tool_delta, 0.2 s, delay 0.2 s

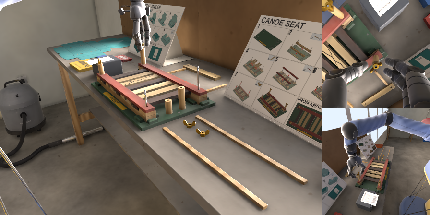R -108 278 1240, 0 100 0, 21 0 98, 43, tips 0 -34 176, 15 32 178, -15 32 178. Base. Camera 1244, -3 43 90, 100 8 0

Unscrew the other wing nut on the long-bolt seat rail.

R500501499500500576488t500506500i500492500m500494500
